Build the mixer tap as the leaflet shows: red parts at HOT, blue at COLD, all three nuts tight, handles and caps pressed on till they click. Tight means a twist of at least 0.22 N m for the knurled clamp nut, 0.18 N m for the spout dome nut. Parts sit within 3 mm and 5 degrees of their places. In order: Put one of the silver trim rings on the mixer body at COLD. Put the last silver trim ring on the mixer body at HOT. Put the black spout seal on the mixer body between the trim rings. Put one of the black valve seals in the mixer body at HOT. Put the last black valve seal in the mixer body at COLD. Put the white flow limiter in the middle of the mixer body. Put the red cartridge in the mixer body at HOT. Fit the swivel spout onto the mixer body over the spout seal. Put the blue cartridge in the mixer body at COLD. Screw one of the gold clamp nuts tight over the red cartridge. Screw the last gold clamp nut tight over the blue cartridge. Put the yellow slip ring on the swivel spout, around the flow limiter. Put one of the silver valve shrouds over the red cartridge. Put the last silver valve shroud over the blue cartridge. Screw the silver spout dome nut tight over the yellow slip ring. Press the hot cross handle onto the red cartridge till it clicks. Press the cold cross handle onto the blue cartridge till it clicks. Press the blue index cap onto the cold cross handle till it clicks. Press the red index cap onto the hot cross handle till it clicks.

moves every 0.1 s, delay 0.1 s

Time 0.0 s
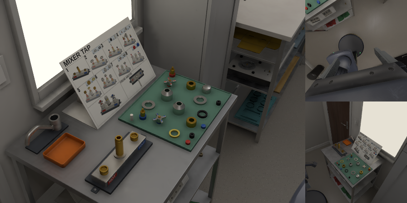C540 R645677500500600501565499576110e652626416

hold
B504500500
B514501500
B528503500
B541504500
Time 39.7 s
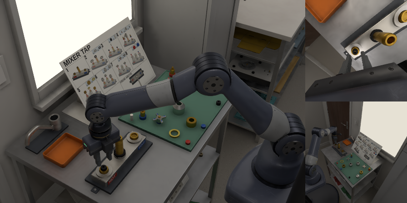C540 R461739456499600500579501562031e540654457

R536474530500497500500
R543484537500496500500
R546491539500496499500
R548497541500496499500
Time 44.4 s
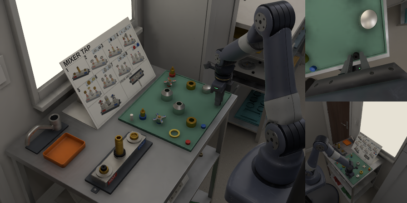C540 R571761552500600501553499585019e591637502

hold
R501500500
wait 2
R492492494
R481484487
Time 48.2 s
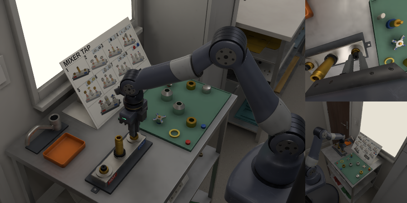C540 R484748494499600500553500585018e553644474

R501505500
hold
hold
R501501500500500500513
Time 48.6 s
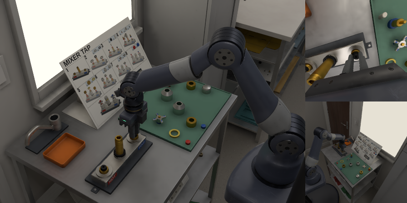C540 R484750494499600500553500585018e552645474

hold
hold
hold
R501494504
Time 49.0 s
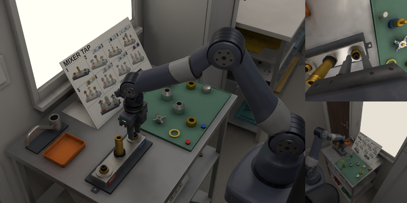C540 R484750494499600501553500585031e552645474

R501485509
R499481521500500500496
R497484538
R495492550
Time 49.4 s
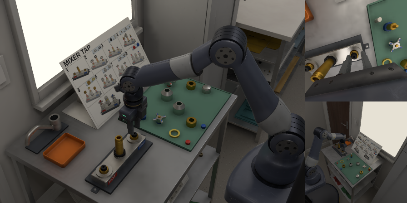C540 R484745501499600501553500585027e553645478

R494500552
R495508547
R497514538
R498515525
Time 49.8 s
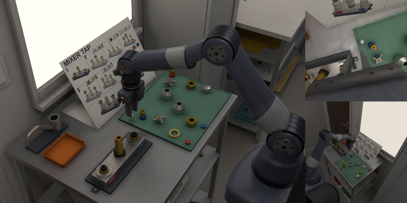C540 R482745520500600500553500585027e550650486

R499515514
R501511506
R501504501
hold
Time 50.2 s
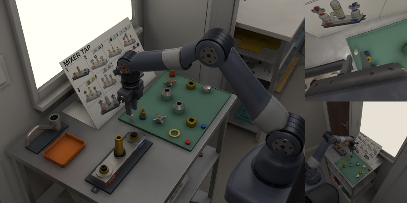C540 R481751527500600500553500585027e547655491

hold
R501499500
R501500500
R501506500
R501512499
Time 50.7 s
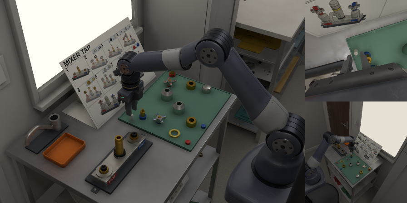C540 R481752527499600501553500585027e547655491

R501512499
R501508500
hold
hold
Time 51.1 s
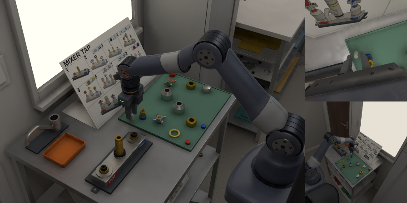C540 R481757527500600501553500585027e546657492

R502499500500500500473
hold
hold
hold
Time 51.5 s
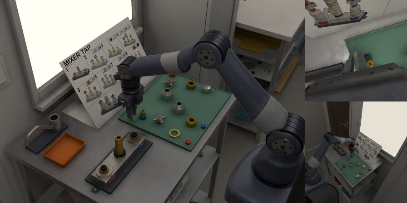C540 R481757527500600501553500585012e546657492

hold
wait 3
R500486492
R498472482
R496462467
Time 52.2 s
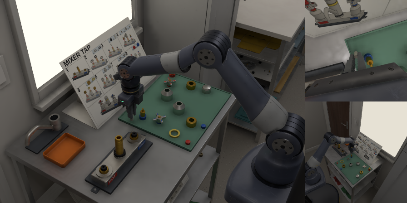C540 R481755526500600501553500585011e546656491

R495460455
R493460448
R493463446
R492465443
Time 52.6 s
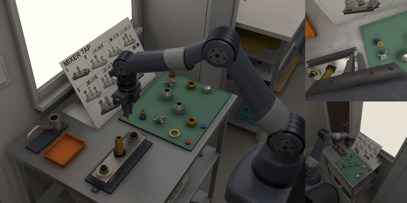C540 R478739508499600501553499585011e551648480

R493468443
R493474447
R494483455
R496496469
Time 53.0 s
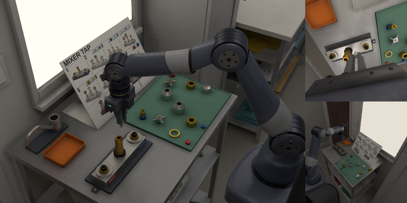C540 R474725484500600501553499585011e554643469

R498504481
R500505492
hold
hold
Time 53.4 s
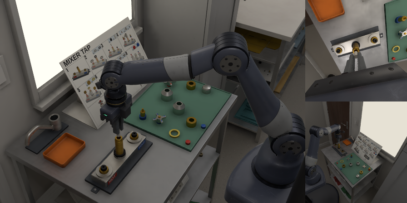C540 R472725474500600500553500585011e553643465

hold
R501501500
R501504500
R501507501
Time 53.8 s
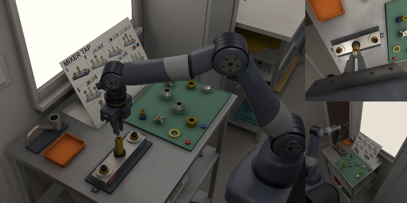C540 R472726474500600500553500585011e553643465

R501509501
R501511501
R501511500
R501508500
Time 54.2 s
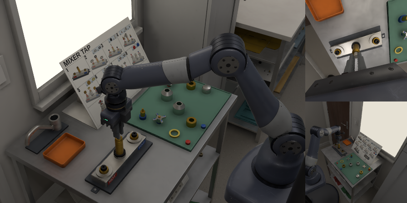C540 R472731474500600500553500585011e552644465

R502505500
R502503500
hold
hold
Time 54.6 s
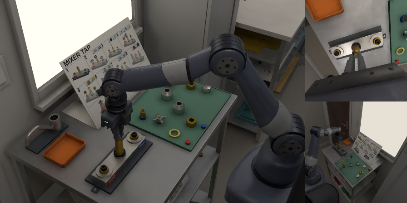C540 R472732474499600501553500585011e551645465

R501501500500500500514
hold
hold
hold
R503493505
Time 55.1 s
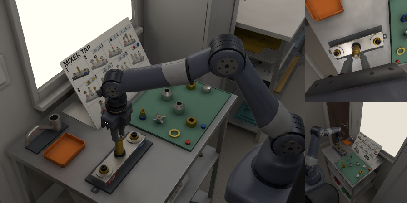C540 R472733474499600501553500585025e551645465

R506482511
R512476524500500500508
R518481541
R522490553
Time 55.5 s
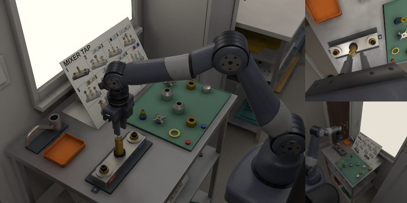C540 R474727479499600501553500585029e554642467

R525496557
R526499559500500500500
R525502560
R524505558
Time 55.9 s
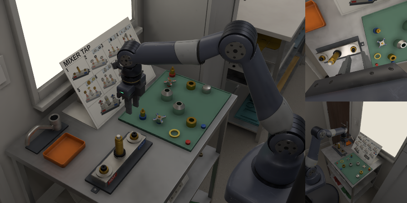C540 R485724504499600500553500585033e560640476

R524506558
R525507559
R525508558
R524509557
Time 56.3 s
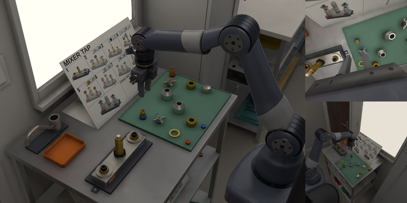C540 R495727529499600500553500585033e563641487

R525510558
R524510557
R524511557
R524512557
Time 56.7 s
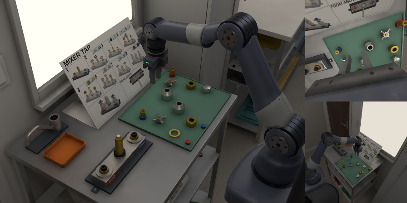C540 R506732555500600500553500585033e564646500

R525513558
R523514556
R523515555
R522516551
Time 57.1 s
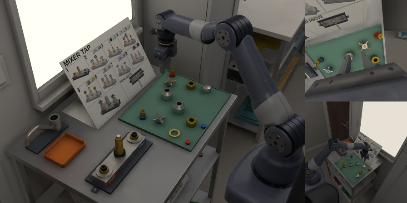C540 R516737580500600500553500585033e565657514

R519515544
R514513533
R510512522
R505509512
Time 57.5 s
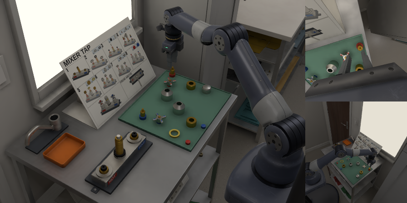C540 R524744599500600500553500585033e567670527

R502503504
R501499500
hold
hold
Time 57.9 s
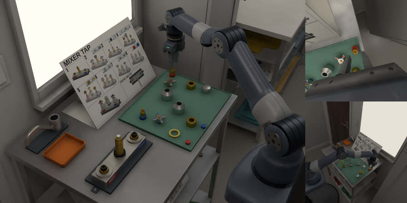C540 R526746602500600501553499585033e567674529

hold
R500499499
R499499498
hold
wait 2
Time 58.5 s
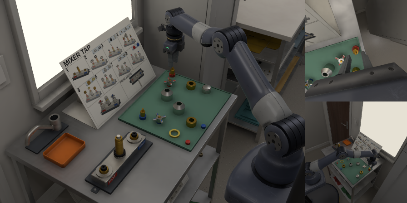C540 R525746602500600501553499585033e567674529

R501511499
R500523498
R500525498
R500518499
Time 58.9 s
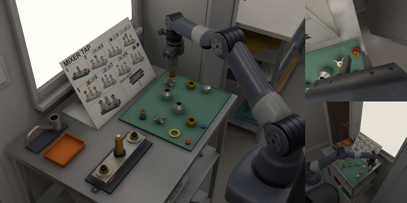C540 R525753602500600501553499585033e566675530

R501512500
R501509499
hold
hold
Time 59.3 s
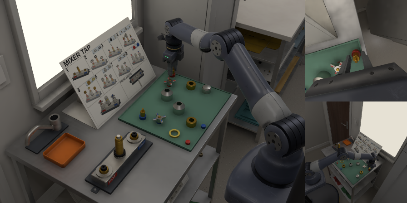C540 R525758602500600501553499585033e566677530

hold
R501499500500500500467
hold
hold
hold
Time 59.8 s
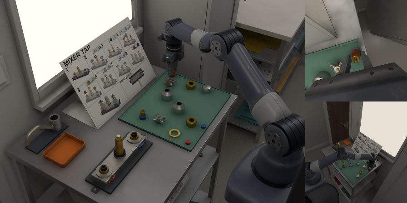C540 R525758602500600501553499585033e566677531

hold
hold
hold
hold
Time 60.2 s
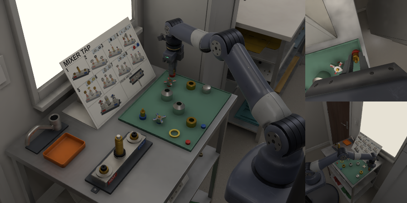C540 R525758602500600501553499585019e566677531

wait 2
R499485495
R496470489
R491460476
R486461464
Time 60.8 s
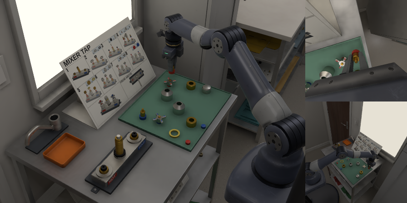C540 R523748597500600501553499585019e566669526

R481463454
R479468449
R478473447
R478476447499500500500
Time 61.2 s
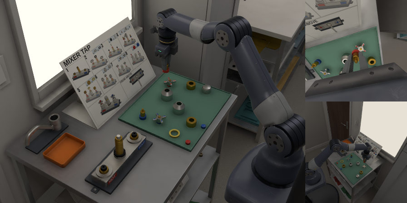C540 R515736579500600501553499585019e565657515

R477478445
R477480444
R478483445
R477484444
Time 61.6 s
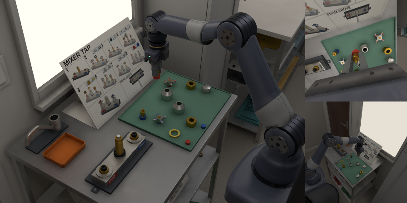C540 R505727555500600501553499585019e564647501

R477486443
R477487443
R476489443
R477491444
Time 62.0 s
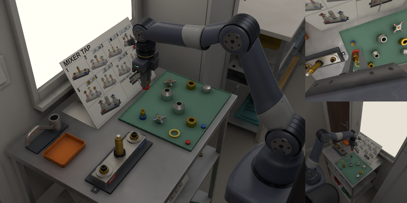C540 R494721530500600501553499585019e563641488

R477493444
R476495444
R476497444
R476499443
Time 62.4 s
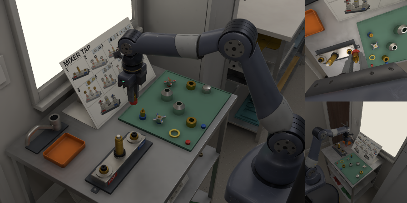C540 R483719505500600501553500585019e560640478

R477501443
R477504443
R477509445
R477514445
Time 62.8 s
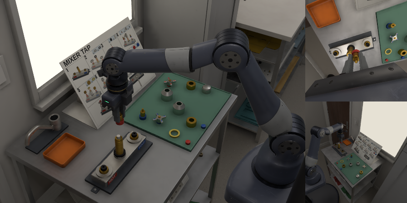C540 R470721478500600500553500585019e552644466

R478521448
R481526454
R486531465
R491532478
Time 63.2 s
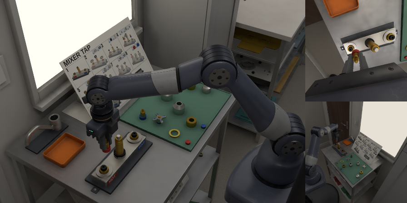C540 R462731459500600500553500585019e545650459

R496527489
R499519496
R501509499
hold
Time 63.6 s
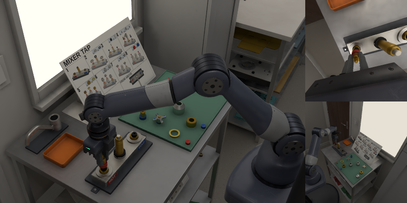C540 R460741454500600500553500585019e540655457

hold
R501499501
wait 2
R502499501
R502499502
hold
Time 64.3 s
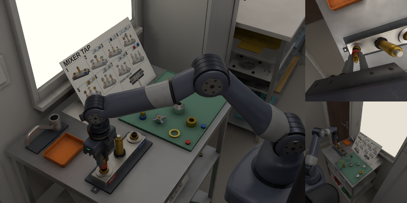C540 R460742454500600500553500585019e540655457

hold
hold
R502501500
R502504500
R501507500
